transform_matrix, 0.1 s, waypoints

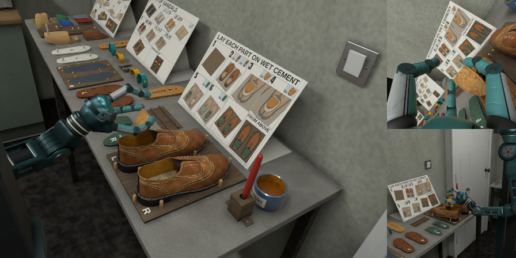R 168 -395 1084, 9 -99 -7, -1 7 -100, 57, tips 0 -36 152, 32 18 153, -32 18 152. Base. Camera -484 -167 1521, 70 -41 -59, -45 -89 9
matrix: -0.996 -0.008 0.087 0.168 -0.087 0.074 -0.993 -0.395 0.002 -0.997 -0.075 1.084; gripper: 0.057; thumb: 0.000 -0.036 0.152; index: 0.032 0.018 0.153; middle: -0.032 0.018 0.152
base: 0.000 0.000 0.000

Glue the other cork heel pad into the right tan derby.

matrix: -0.996 -0.007 0.087 0.166 -0.087 0.074 -0.993 -0.395 0.001 -0.997 -0.075 1.084; gripper: 0.042; index: 0.020 0.011 0.149; middle: -0.020 0.011 0.149
base: -0.009 0.000 0.000
